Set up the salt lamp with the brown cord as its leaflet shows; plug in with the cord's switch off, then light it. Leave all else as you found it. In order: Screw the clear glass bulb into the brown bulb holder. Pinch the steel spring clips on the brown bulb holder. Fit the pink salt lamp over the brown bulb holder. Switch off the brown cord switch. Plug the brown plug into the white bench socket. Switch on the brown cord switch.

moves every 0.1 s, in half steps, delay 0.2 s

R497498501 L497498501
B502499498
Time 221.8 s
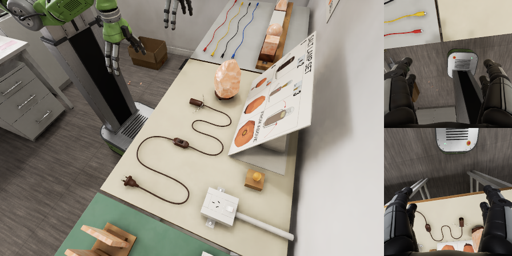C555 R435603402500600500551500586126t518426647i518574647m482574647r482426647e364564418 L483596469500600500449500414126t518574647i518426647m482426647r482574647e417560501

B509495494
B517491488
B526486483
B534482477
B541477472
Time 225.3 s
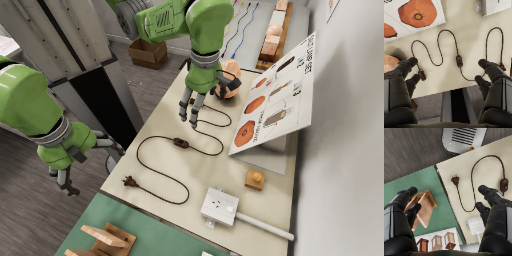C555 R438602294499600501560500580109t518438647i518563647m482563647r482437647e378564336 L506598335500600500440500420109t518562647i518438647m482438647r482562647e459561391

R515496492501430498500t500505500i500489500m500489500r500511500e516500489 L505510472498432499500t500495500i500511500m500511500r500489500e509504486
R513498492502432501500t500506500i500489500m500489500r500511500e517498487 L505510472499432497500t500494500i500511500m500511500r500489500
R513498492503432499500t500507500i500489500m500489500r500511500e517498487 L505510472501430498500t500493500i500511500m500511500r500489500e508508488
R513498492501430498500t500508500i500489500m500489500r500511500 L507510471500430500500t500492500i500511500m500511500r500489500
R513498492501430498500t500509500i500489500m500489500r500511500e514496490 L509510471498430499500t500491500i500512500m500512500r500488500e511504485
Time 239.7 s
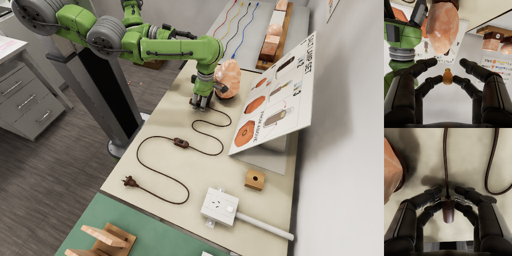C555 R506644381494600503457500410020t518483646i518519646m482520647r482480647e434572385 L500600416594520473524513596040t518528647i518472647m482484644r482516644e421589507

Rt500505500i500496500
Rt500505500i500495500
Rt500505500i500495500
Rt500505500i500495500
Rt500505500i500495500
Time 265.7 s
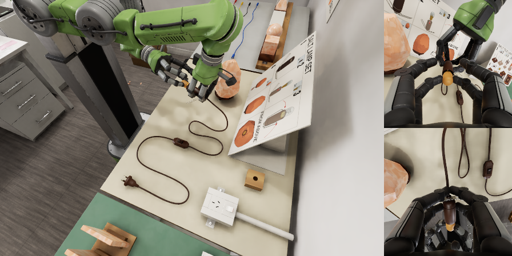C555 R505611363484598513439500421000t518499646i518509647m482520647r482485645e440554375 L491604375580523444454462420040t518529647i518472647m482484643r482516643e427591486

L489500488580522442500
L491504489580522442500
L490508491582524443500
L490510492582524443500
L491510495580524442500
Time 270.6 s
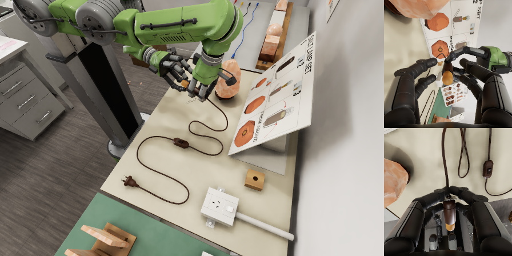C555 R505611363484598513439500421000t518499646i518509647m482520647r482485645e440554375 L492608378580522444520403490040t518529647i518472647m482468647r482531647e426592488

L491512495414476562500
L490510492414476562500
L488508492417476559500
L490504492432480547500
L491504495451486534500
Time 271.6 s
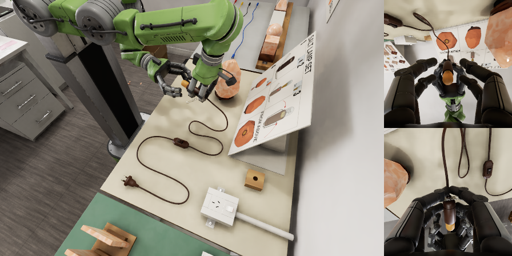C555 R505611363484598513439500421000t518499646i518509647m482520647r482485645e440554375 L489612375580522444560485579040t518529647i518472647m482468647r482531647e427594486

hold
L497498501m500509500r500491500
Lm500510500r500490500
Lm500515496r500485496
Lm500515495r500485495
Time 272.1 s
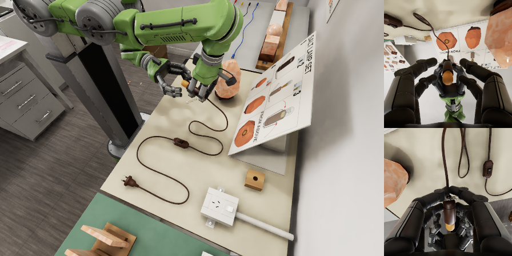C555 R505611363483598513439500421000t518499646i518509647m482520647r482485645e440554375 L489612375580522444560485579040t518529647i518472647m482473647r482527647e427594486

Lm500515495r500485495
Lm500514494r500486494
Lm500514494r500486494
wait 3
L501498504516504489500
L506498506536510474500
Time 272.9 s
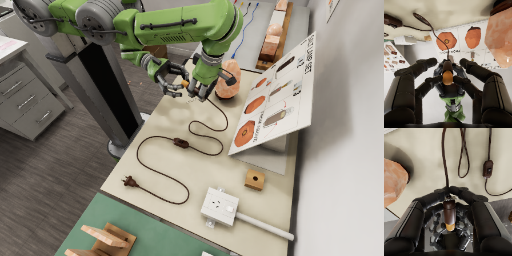C555 R505611363483598513439500421000t518499646i518509647m482520647r482485645e440554375 L489612375580522444560485579040t518529647i518472647m482484644r482516644e427594486

L508496509558516458500
L509492511574520448500
L508490509580522442500
L506488506581524440500
L507486504583524441500
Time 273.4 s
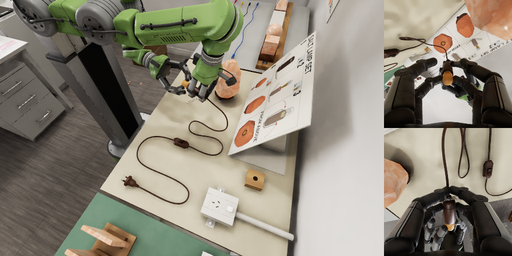C555 R505611363484598513439500421000t518499646i518509647m482520647r482485645e440554375 L491611377580523444555434551040t518529647i518472647m482484643r482516644e426594488

L505484504582522443500
L502484501583522441500
L501484496583524441500
L500484494583524441500
L498486493583522441500
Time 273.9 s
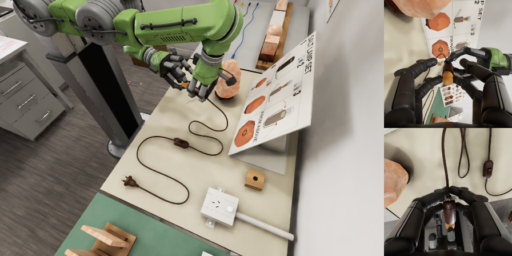C555 R505611363484598513439500421000t518499646i518509647m482520647r482485645e440554375 L492608377580522444510404475040t518529647i518472647m482484643r482516643e426592488

L496488492581522440500
L495490490583524441500
L494490487582524443500e502500488
L492494487582522443500e502500486
L491496489583522441500e502498486
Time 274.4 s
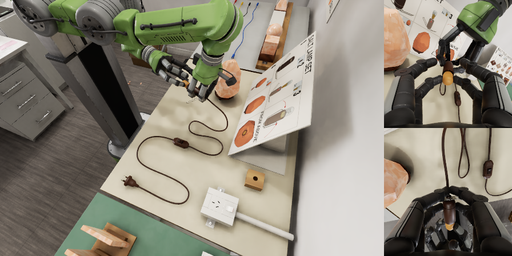C555 R505611363484598513439500421000t518499646i518509647m482520647r482485645e440554375 L492604375579523444456457421040t518529647i518472647m482484643r482516643e426590486

L489498488583524441500
L489504488583524441500
L490506491583524441500
L490508492582524443500
L490510492582524443500
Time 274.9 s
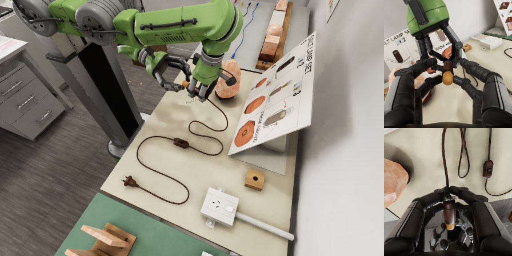C555 R505611363484598513439500421000t518499646i518509647m482520647r482485645e440554375 L490605371580523444441547434040t518529647i518472647m482484643r482516643e427590483

L493512496583524441500
L492512498580524442500
L494510498564520454500
L494506498547514467500
L496502499525508481500
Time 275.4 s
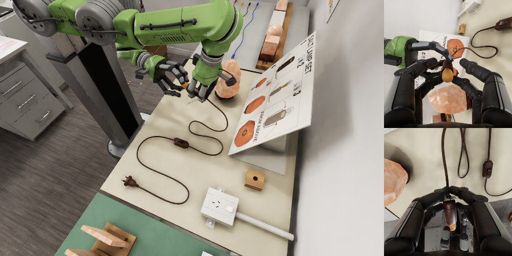C555 R505611363484598513440500420000t518499646i518509647m482521647r482485645e440554375 L488608370580523444474597502040t518529647i518472647m482486643r482513643e428588481

hold
hold
L496498499m500492499r500508499
Lm500494498r500506498
Lm500494498r500506498
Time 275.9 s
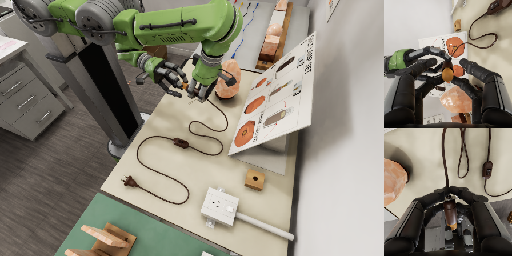C555 R505611363484598513440500420000t518499646i518509647m482521647r482486645e440554375 L488609370580522444486597519040t518529647i518472647m482487642r482513642e428587481

Lm500494498r500506498
Lm500490501r500510500
Lm500489503r500513503
Lm500495503r500505503
Lm500499503r500501503
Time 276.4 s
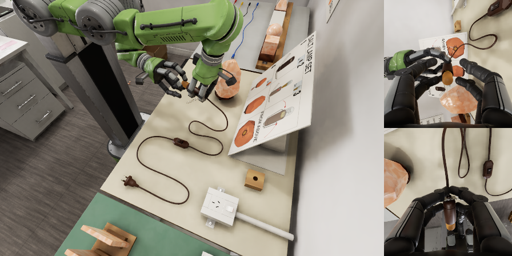C555 R505611363483598513439500421000t518499646i518509647m482520647r482485645e440554375 L488609370580522444486597518040t518529647i518472647m482475641r482525640e428587481

Lm500500503r500499503
Lm500499503r500501503
Lm500498502r500502502
hold
Lr500501501
L496498501
L494498500
hold
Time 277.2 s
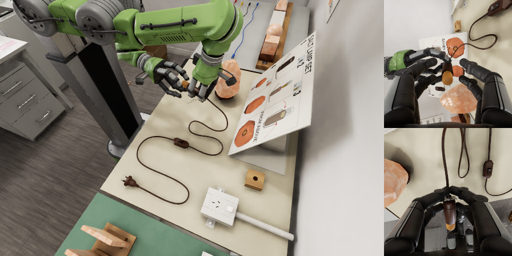C555 R505611363483598513439500421000t518499646i518509647m482520647r482485645e440554375 L488609370580522444486597518040t518529647i518472647m482469646r482531646e428587481

L497498501
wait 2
Lm500510500r500492500
Lm500511500r500490500
Lm500515496r500485496
Lm500515495r500485495
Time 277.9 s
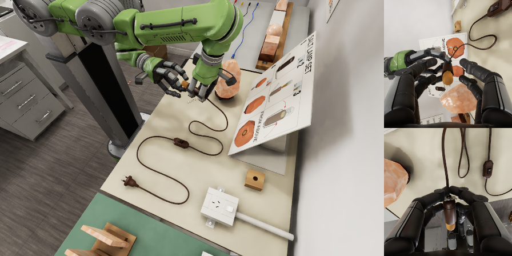C555 R505611363483598513439500421000t518499646i518509647m482520647r482485645e440554375 L487608370580522444486597518040t518529647i518472647m482471646r482530647e428587481

Lm500515495r500485495
Lm500514494r500486494
Lm500514494r500486494
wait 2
Rm500503499r500495499
Rm500516503r500486504
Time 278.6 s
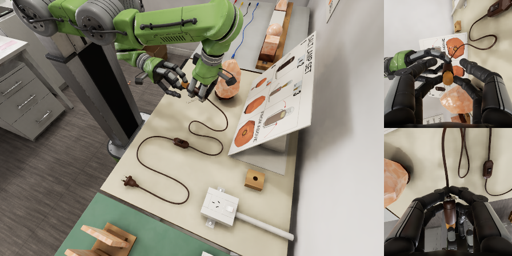C555 R505611363484598513439500421000t518499646i518509647m482520647r482485645e440554375 L487608370580522444486597518040t518529647i518472647m482484644r482516644e428587481

Rr500485503
Rm500516502r500484503
Rm500516500r500484501
Rm500517500r500484501
Rm500517499r500484500
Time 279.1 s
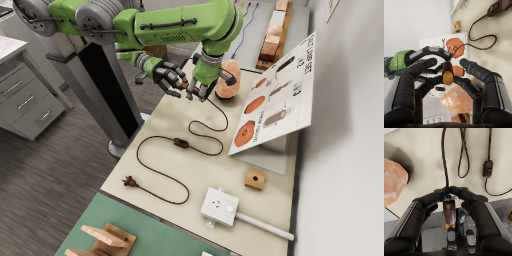C555 R505611363483598513439500421000t518499646i518509647m482537650r482469648e440554375 L487608370580522444486597518040t518529647i518472647m482484644r482516644e428587481

Rm500517498r500484499
Rm500517497r500484499
Rm500516496r500484497
Rm500516495r500484497
Rm500509498r500484496
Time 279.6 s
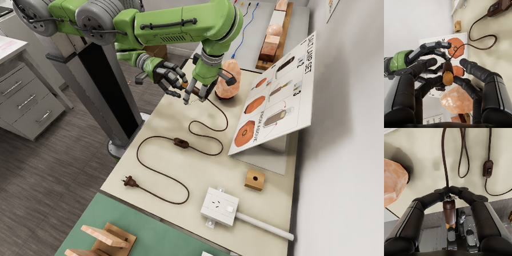C555 R505611363483598513439500421000t518499646i518509647m482563648r482445648e440554375 L487608370580522444486597518040t518529647i518472647m482484644r482516644e428587481

Rm500503500r500484495
Rm500502501r500492498
Rm500503499r500497500
R499498502m500505498
Rm500506498r500499501
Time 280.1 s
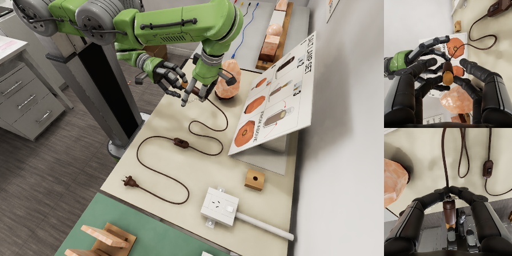C555 R505611363483598513439500421000t518499646i518509647m482575645r482424643e440554375 L487608370580522444486597518040t518529647i518472647m482484644r482516644e428587481

hold
Rm500503499r500497500
Rr500496499
Rr500495499 L499498504497500503500
Rr500497499 L500496506489502509500
L502494507481504513500
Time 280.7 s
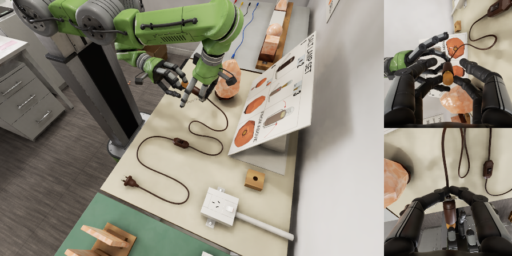C555 R505611363483598513439500421000t518499646i518509647m482582643r482420644e441554375 L487608370580522444486597518040t518529647i518472647m482484644r482516644e428587481

L501494509478504516500
L501496509483502513500
hold
L497498501497500501500
hold
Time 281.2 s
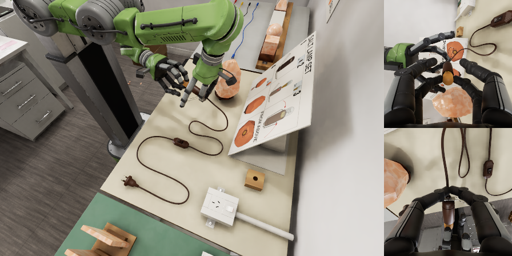C555 R505611364483598513439500421000t518499646i518509647m482582643r482418643e441554375 L488608371576522438475597504040t518529647i518472647m482485644r482516644e427587485

L497498501
Rm500495502r500505502
Rm500493503
Rm500484506r500516506
Rm500484506r500516506
Rm500483505r500517505
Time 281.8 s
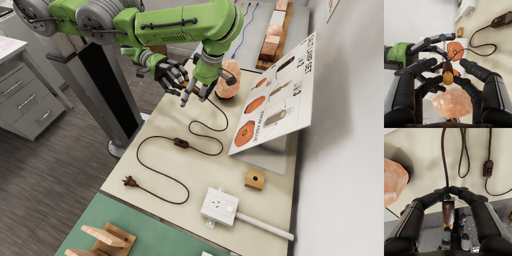C555 R505611363483598513439500421000t518499646i518509647m482577645r482422645e441554375 L488608371576522438475597504040t518529647i518472647m482485644r482516644e427587485

Rm500483504r500516504
Rm500487502r500513502
Rm500490501r500511501
Rm500490500r500511500
Rm500489500r500512500
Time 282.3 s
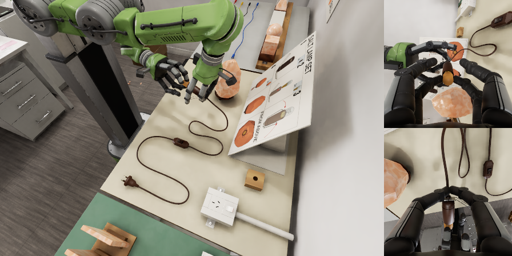C555 R505611363483598513439500421000t518499646i518509647m482553652r482446652e441554375 L488608371576522438475597504040t518529647i518472647m482485644r482516644e427587485

Rm500488500r500513500
Rm500488500r500513500
Rm500490499r500511499
Rm499493499r499507499
Rt500506497i500488495m500511497r500489497
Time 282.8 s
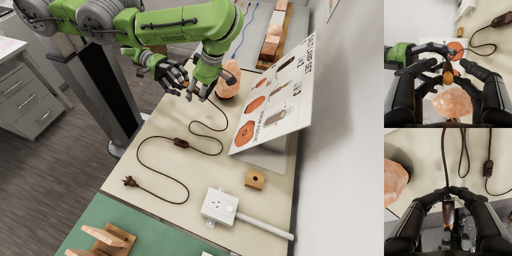C555 R505611363483598513439500421000t518499646i518509647m482541652r482460652e441554375 L488607371576522438475597504040t518529647i518472647m482484644r482516644e427587485

Rt500514494i500473489m500489494r500510494
Rt500515493i500472488m500485494r500514494
Rm500485496
Rr500508498
Rm500495499
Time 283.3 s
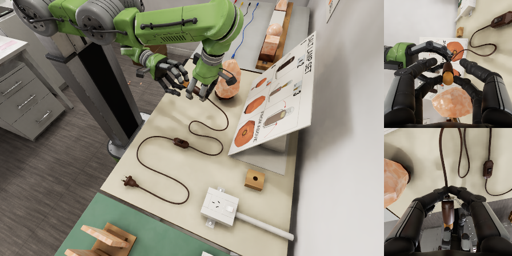C555 R505611363483598513439500421000t518496648i518507648m482533646r482466646e441554375 L488608371576522438475597504040t518529647i518472647m482484644r482516644e427587485

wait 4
Rm500492502r500508502
Rm500494502r500506502
hold
Rm500494500r500507500
hold
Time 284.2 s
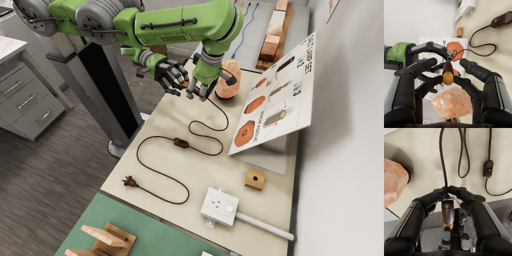C555 R505611363484598513439500421000t518496648i518507648m482532648r482467648e441554375 L488608371576522438475597504040t518529647i518472647m482485644r482517644e427587485

hold
hold
hold
hold
Rt500490498i500507499
hold
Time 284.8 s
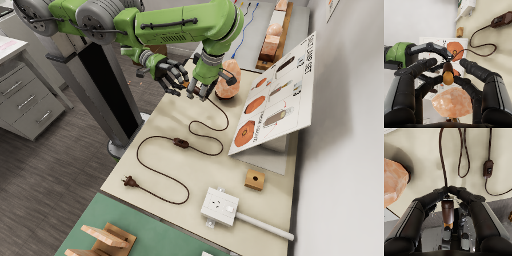C555 R505611363483598513439500421000t518496648i518507648m482531649r482468648e441554375 L488608371576522438475597504040t518529647i518472647m482485644r482517644e427587485

Rt500489499i500507499
Ri500507500
Rr500507499
hold
hold
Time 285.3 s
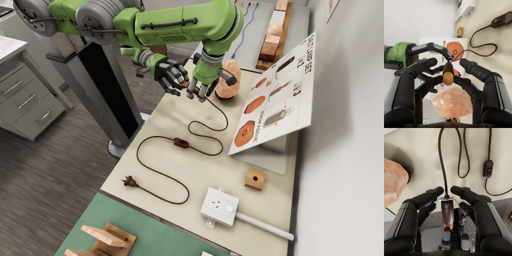C555 R505611363483598513439500421013t518484646i518513647m482531649r482468649e441554375 L488607371576522438475597504040t518529647i518472647m482485643r482517644e427587486

hold
hold
L500500500
L503500499
L503500497
hold
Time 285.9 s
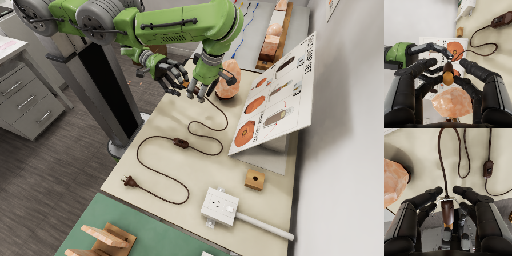C555 R505611363484598513439500421017t518484646i518516647m482531649r482468649e441554375 L488608371576522438475597504040t518529647i518472647m482485643r482517643e427587485

L503500497
hold
hold
hold
L501498498
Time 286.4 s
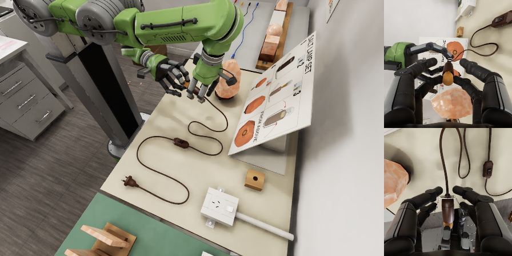C555 R505611363484598513439500421017t518484646i518516647m482531649r482470648e441554375 L489608371576522439474597504040t518529647i518472647m482485643r482516643e427587485

hold
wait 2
Rm500487498r500511499
Rm500488499r500511500
hold
Rm499493499
